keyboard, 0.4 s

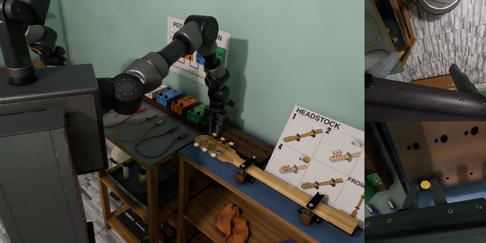R 175 784 1164, 0 100 0, 71 0 -70, 26. L -477 618 1103, 0 100 0, -94 0 -33, 110. Base. Camera 829, 2 53 85, 100 -3 0

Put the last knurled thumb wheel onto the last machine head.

R> a1 r4 x25
